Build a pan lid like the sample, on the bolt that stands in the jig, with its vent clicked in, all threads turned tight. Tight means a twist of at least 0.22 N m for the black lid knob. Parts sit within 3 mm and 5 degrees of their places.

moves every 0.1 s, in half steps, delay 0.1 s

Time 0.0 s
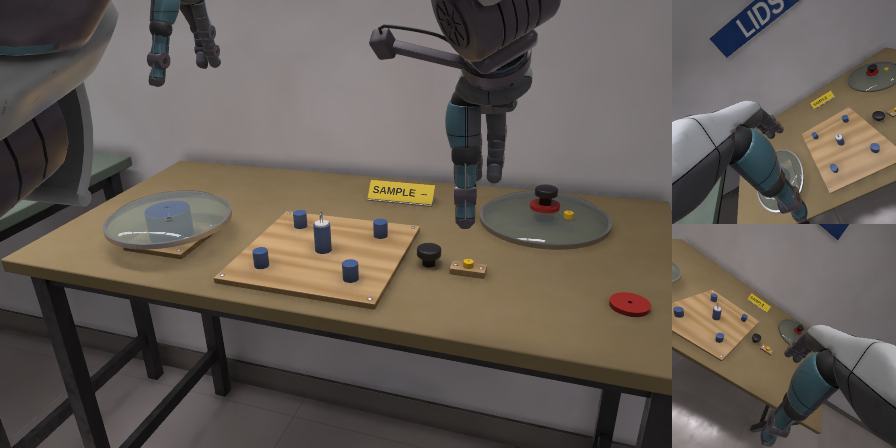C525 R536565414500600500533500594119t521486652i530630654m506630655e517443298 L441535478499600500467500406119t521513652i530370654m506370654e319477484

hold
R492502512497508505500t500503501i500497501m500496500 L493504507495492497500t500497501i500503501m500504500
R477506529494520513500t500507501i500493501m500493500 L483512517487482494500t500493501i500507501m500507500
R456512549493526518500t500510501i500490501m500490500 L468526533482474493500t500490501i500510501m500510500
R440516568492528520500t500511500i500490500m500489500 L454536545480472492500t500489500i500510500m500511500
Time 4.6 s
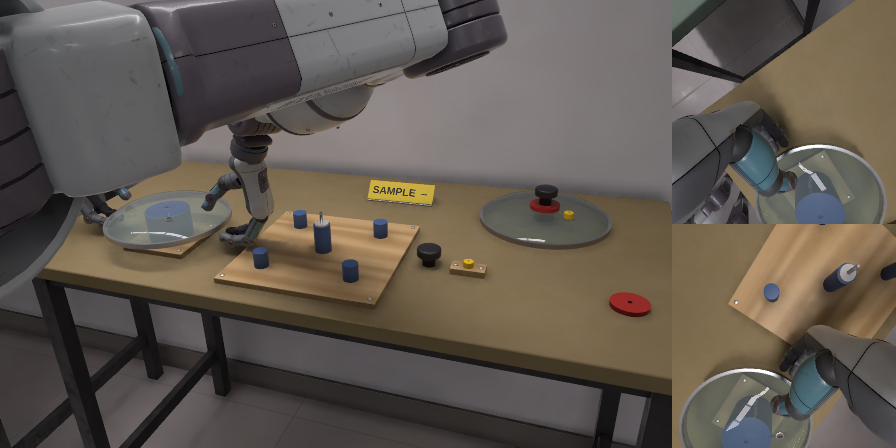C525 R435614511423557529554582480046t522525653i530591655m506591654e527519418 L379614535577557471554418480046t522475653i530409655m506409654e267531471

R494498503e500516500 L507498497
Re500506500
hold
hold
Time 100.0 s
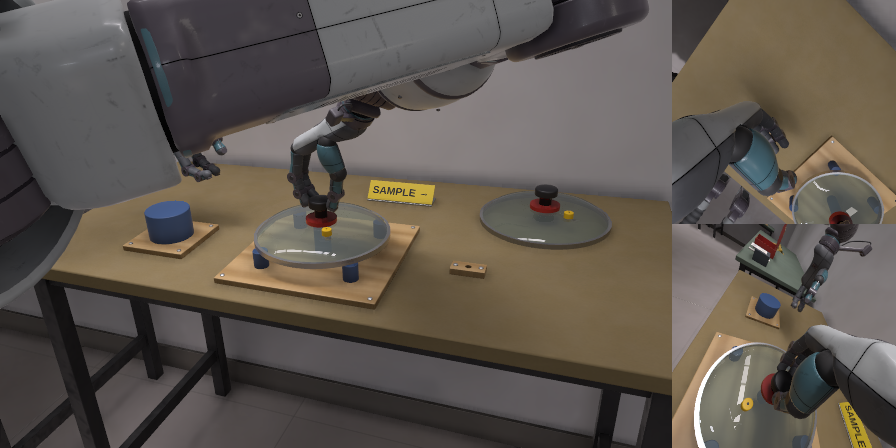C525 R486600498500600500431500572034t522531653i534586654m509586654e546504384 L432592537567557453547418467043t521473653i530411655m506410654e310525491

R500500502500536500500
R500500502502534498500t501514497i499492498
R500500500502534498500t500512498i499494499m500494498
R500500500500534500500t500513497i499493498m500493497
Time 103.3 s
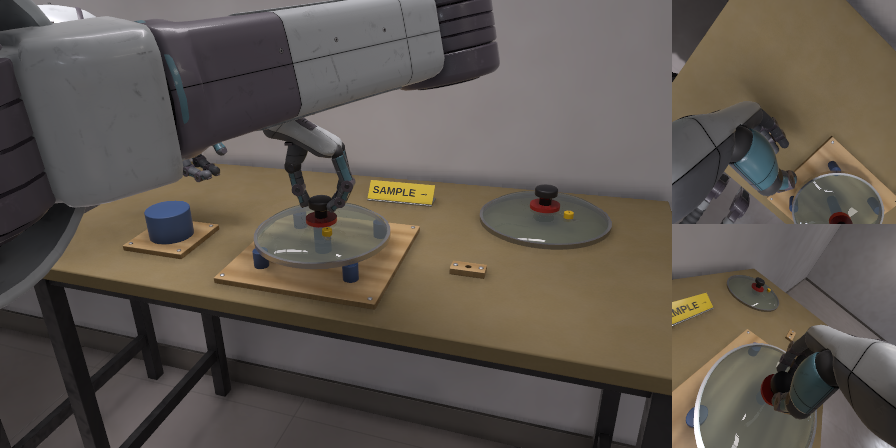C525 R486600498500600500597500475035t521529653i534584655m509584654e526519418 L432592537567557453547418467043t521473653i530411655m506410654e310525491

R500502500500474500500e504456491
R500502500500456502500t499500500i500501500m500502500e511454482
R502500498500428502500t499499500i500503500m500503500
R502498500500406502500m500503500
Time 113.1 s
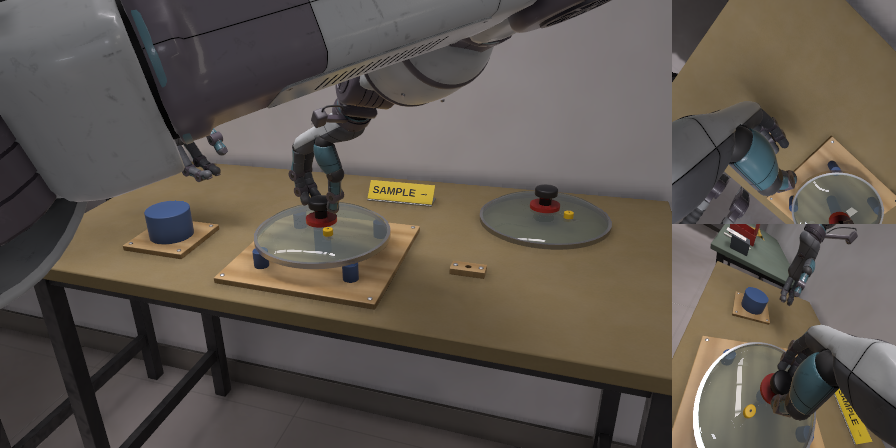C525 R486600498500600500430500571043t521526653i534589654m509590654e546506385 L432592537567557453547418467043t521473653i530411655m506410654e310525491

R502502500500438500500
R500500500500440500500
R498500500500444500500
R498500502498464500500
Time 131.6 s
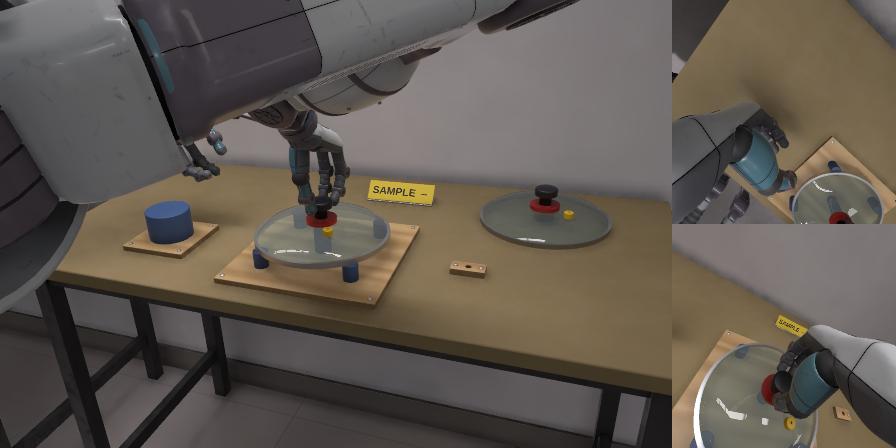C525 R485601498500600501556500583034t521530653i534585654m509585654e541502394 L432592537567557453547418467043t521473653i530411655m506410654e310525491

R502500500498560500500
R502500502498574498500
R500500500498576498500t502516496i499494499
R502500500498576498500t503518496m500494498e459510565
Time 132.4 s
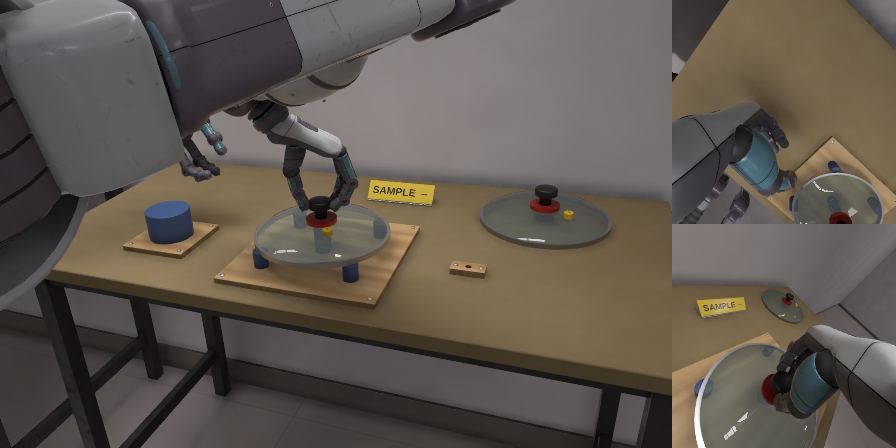C525 R486601498500600501600500493033t517531653i534585654m509584654e527510416 L432592537567557453547418467043t521473653i530411655m506410654e310525491

R502504500496558501500t508518496e495618515
R504504497498546500500e495604507
R506504497498526500500t510518496
hold
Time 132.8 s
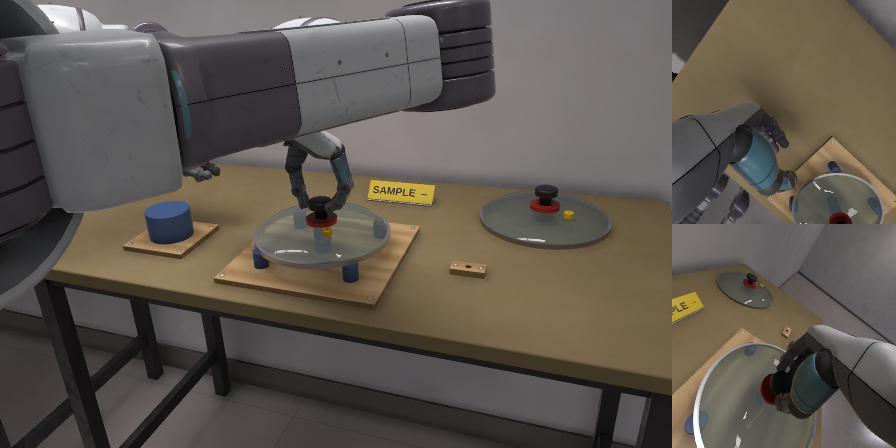C525 R485601497500600501593500462033t516530653i534585654m508582653e526529418 L432592537567557453547418467043t521473653i530411655m506410654e310525491

Rt512518496i498494498m500497499
hold
R502502502500500500500
hold
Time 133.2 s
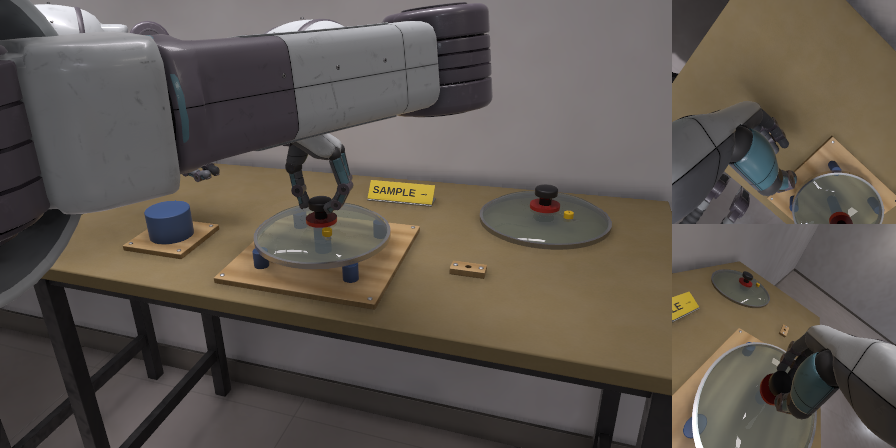C525 R485601497500600501593500462033t517530653i534585654m508582653e526529418 L432592537567557453547418467043t521473653i530411655m506410654e310525491

hold
Rt513518496
Rt509513498i499495499m500498500
R504502501498498500500t502504500i500498500m500499500
R505504503498496502500t500499500i500501500m500501500e502506498
R503504504498494502500e502500498
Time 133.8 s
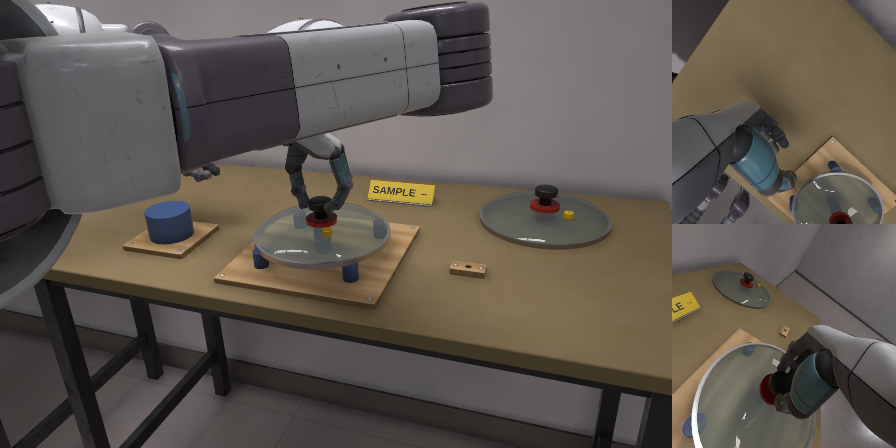C525 R486601497500600500593500464035t516529653i534585654m508582654e526529418 L432592537567557453547418467043t521473653i530411655m506410654e310525491

R502504502500488500500t501500500i500501500m500502500e504480497
R500502502500472500500t501500500i500502500e504452497
R500502502500454500500t502499500i500503500m500503500e512432486
R500500500500424502500i500502500
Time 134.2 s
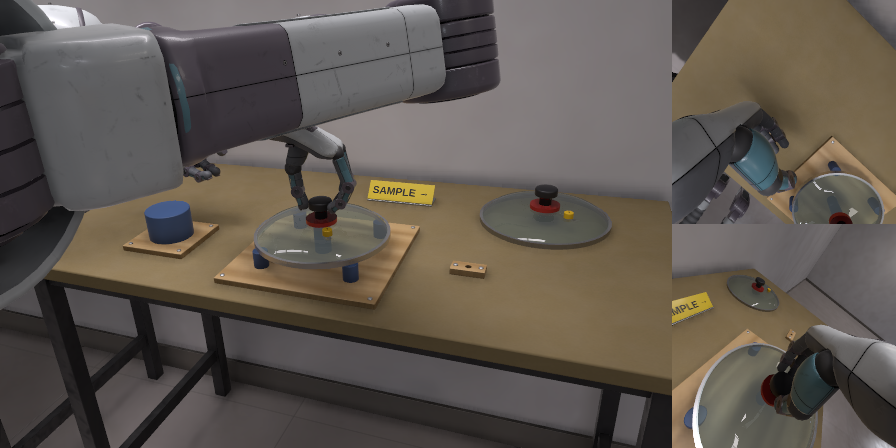C525 R486601498501600500598499483039t516526653i534588654m508585654e528520417 L432592537567557453547418467043t521473653i530411655m506410654e311525491

R500500498500400502500i499500500
R502500498500388502500t500500499i500499500e557476416
R502500498500390502500
R499502496500408502500
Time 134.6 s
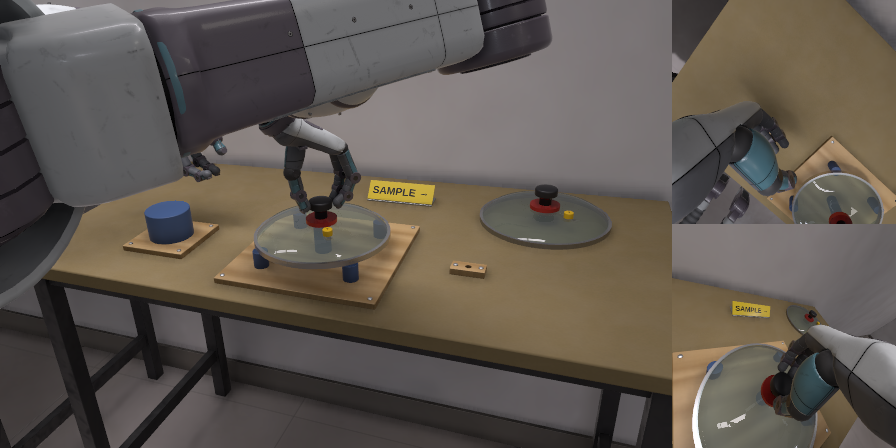C525 R486601498501600499583500556041t517526652i533588654m508586654e538514402 L432592536567557453547418467043t521473653i530411655m506410654e310525491

R498498500502432502500e528468442
R498500500500462502500m500501500
R498498500t502500501i500501500m500502500
hold
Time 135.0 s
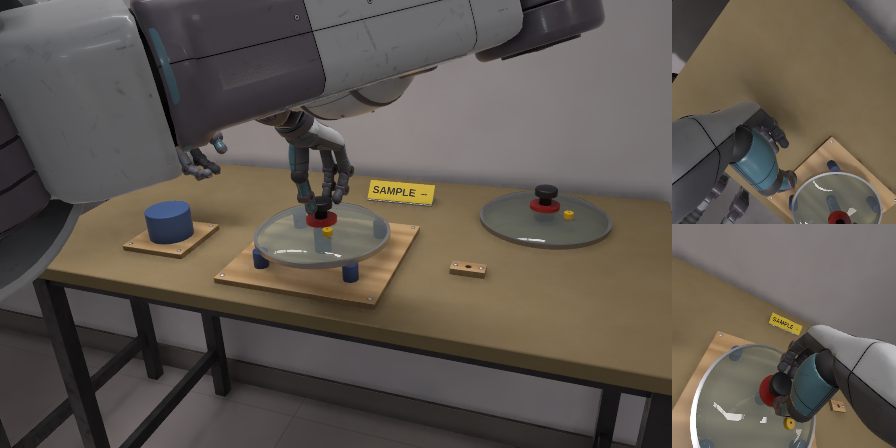C525 R486601498501600499562500579041t518526652i534588654m509587654e542509394 L432592537567557453547418467043t521473653i530411655m506410654e311524491

Rt503500501m500502501
Ri500501501
hold
Rt501500500
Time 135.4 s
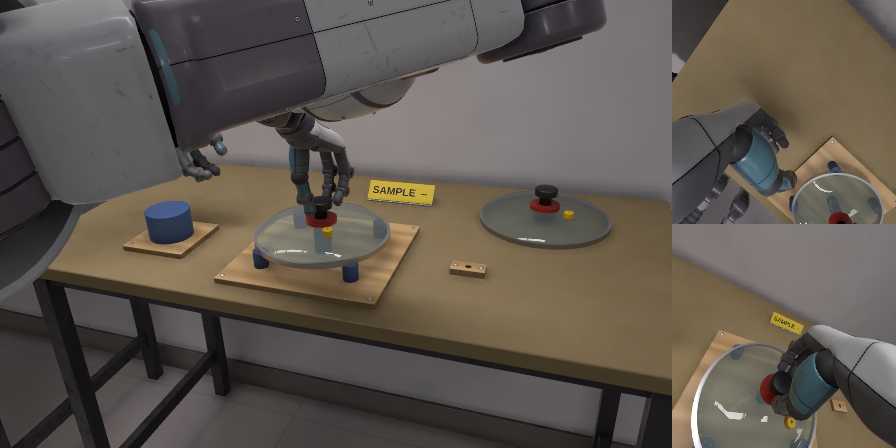C525 R486601498500600500562500579043t520526653i534589655m509589655e542509394 L432592537567557453547418467043t521473653i530411655m506410654e311524491

R498498498
hold
hold
Ri500498500
R502500502500502500500t501504500i500495500m500496500
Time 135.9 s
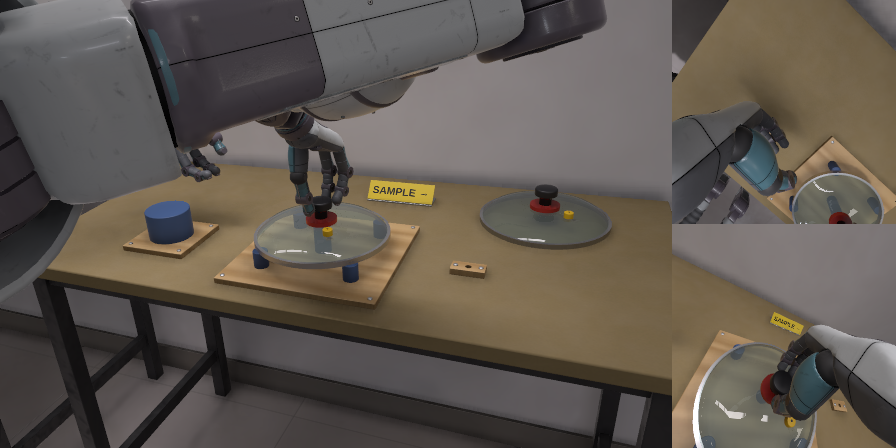C525 R486601497500600500562500579043t521526653i534589655m509589655e542509394 L432592537567557453547418467043t521473653i530411655m506410654e311524491

R502500502500506500500t501505500i500494500m500495500
R500500500500508500500i500493500m500495500
R498500500500510500500t500499500i500499500m501495500
R500502500500516500500m501495500
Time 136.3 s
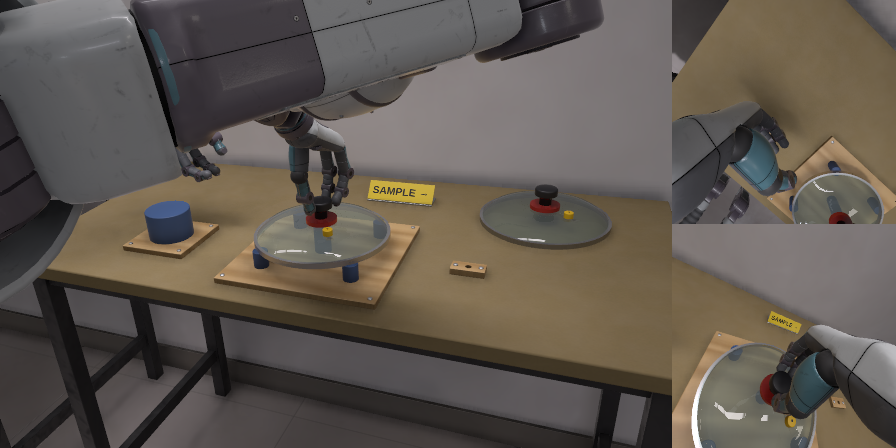C525 R486601498500600500566500575036t521528653i534585656m509584655e541509395 L432592537567557453547418467043t521473653i530411655m506410654e311524491

R500502500500526500500t501502500i499496499m500499500
R498502500500536500500t501509499i499492499m499498499
R498502498500542500500t502516497i499490498m499495498
R498500498500544498500t503520495i499488497m500492496
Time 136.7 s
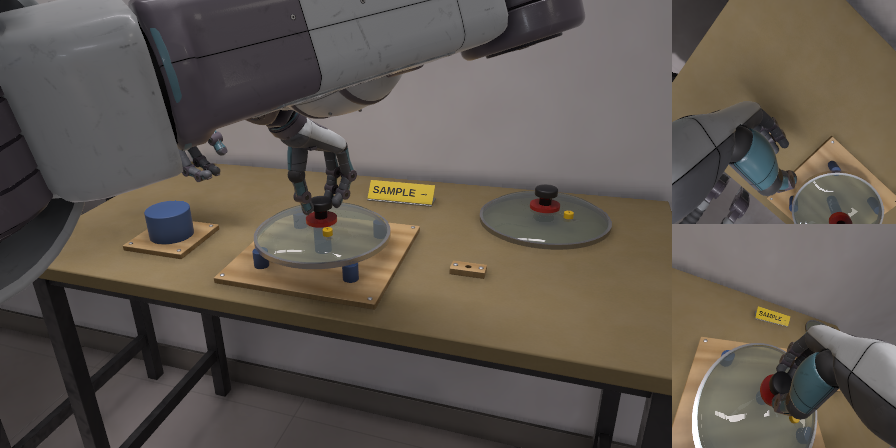C525 R486601498499600501582500557035t518528653i534584655m509583655e538509401 L432592537567557453547418467043t521473653i530411655m506410654e311524491

R500500500498546498500t505519496i498489497
R498500500498546500500t507519496i497488497m500491497
R500500500498546500500t509519496e475512539
R500500500498538498500t511519496
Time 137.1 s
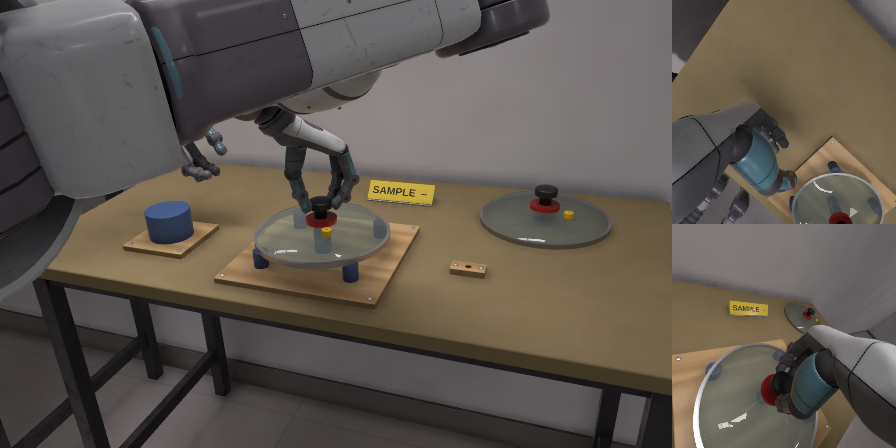C525 R486601498499600500596500527033t515529653i535582655m509583654e533511409 L432592537567557453547418467043t521473653i530411655m506410654e311525491

R498500498498528498500
R500500500500516500500
Rt512519496
hold
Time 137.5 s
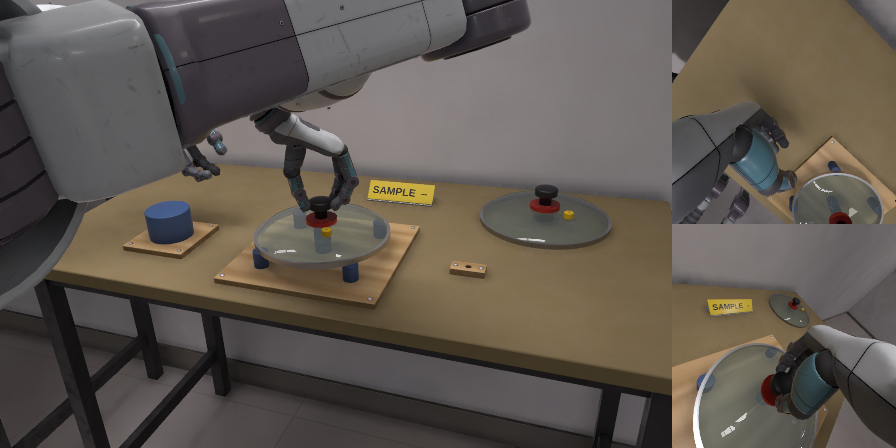C525 R486601498500600500599500515033t515530653i535582655m509583654e531511412 L432592537567557453547418467043t521473653i530411655m506410654e310525491

Rt513519496m499491497
Rt510515498i498491498m499493498
Rt503505499i499497499m500498499
R500498500t499500500i500501500m501500500
R500494500t500499500m500501500
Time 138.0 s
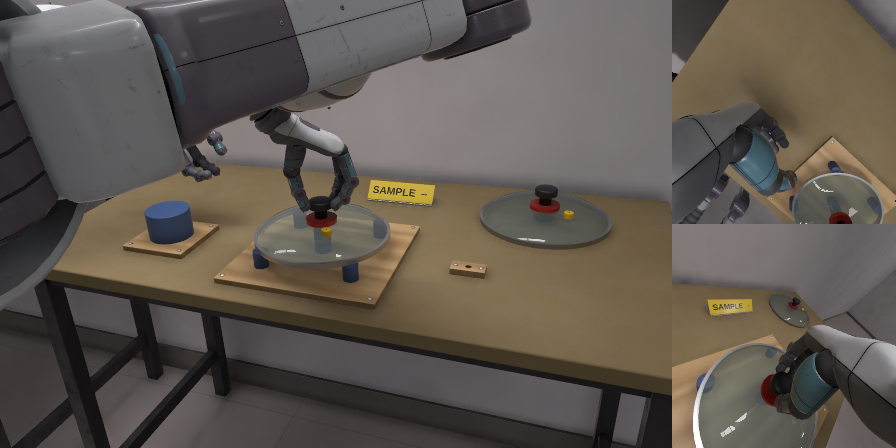C525 R486601498500600500599500515035t515528653i535583655m509583654e531511412 L432592537567557453547418467043t521473653i530411655m506410654e310525491

R500486500i500501500m500501500
R502464498t501499500i500501500m500501500
R507440495t500497500i500503500m500503500e507474484
R523426483t502494500i499508500m500507500e516468468
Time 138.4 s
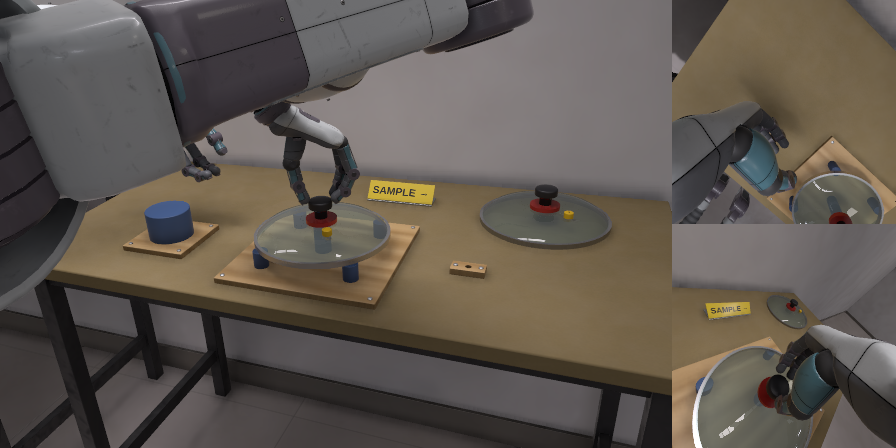C525 R487593497500600500599500515038t515527653i535585655m509585655e532508410 L432592537567557453547418467043t521473653i530411655m506410654e310525491

R541424470t504492500i499510499m500510500e531468449
R559434456t505490500i499511499m500511500
R570448448t504490501i500511500m500511500
R577460445t502489500i500511500m500511500
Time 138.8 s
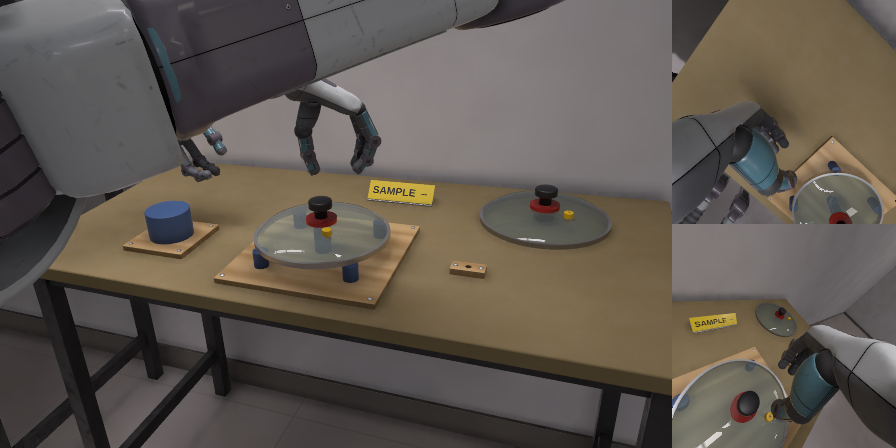C525 R498579489500600500599500515061t520516653i534598655m509598655e540501396 L432592537567557453547418467043t521473653i530411655m506410654e311525491

R579466444t501493500m500508500e540496411
R573472447t501497500e537504414
R566476453e527500426
R550478464e518498444
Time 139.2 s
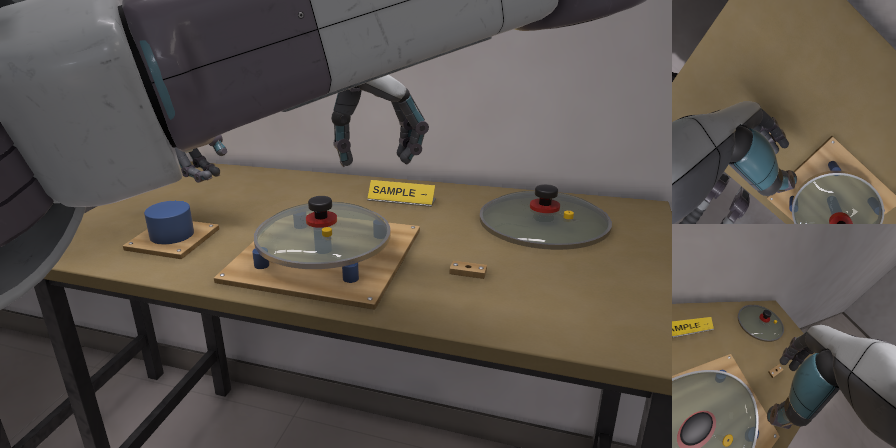C525 R514573478500600501599500515075t521510653i534605655m509605655e548501378 L432592537567557453547418467043t521473653i530411655m506410654e310525491

R532488476e511502463
R516494489e505502483
hold
hold
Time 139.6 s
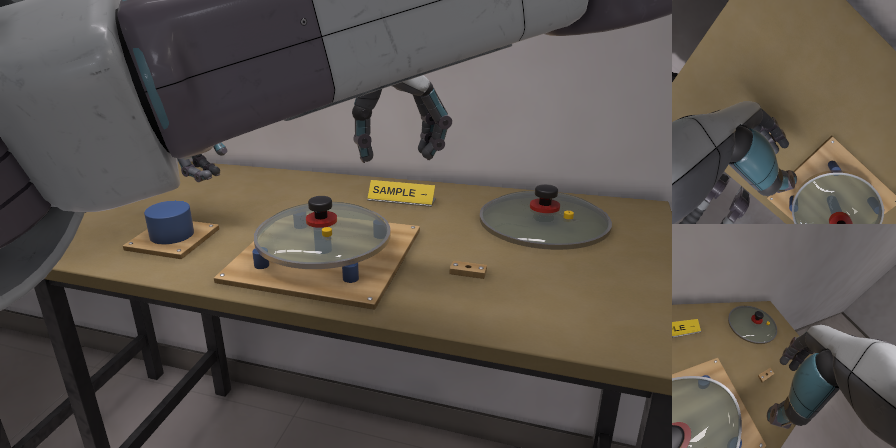C525 R519571475500600500599500515075t521510653i534605655m509606655e550501372 L432592537567557453547418467043t521473653i530411655m506410654e310525491

hold
hold
hold
hold
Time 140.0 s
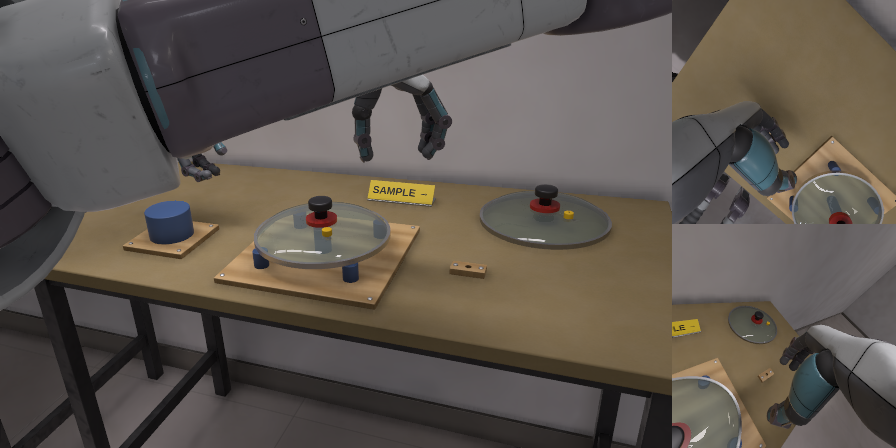C525 R519571475500600500599500514075t521510653i534605655m509606655e549501372 L432592537567557453547418467043t521473653i530411655m506410654e310525491

hold
hold
hold
hold
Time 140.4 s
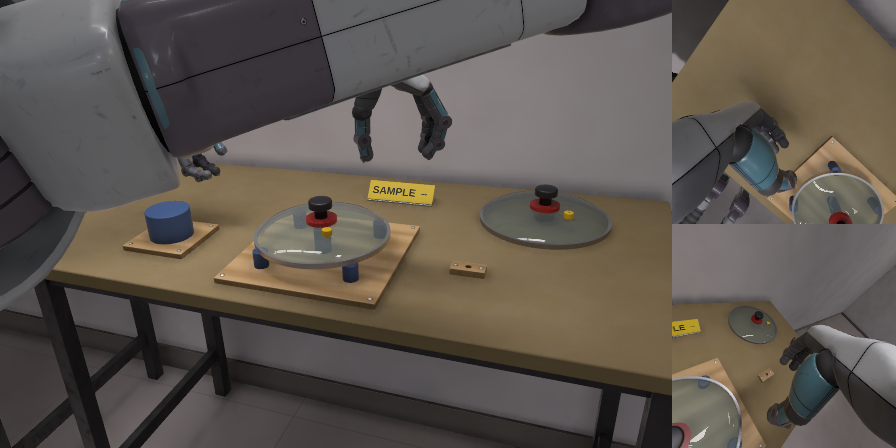C525 R519571475500600500599500514075t521510653i534605655m509606655e549501372 L432592537567557453547418467043t521473653i530411655m506410654e310525491

done
